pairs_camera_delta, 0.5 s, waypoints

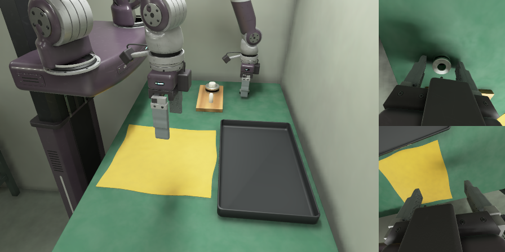R -43 -14 623, 1 83 55, -22 54 -81, 94. L 228 -149 1183, -1 84 55, -22 53 -82, 66. Base. Camera 552, -1 -83 -55

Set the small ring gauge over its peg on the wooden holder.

R: position x=+0 y=+0 z=+0 | L: position x=+0 y=+4 z=+3 rotation rx=+0.0 ry=+0.1 rz=-0.2 grip=-40 | base forward=+0 left=+0 turn_left=+0.0
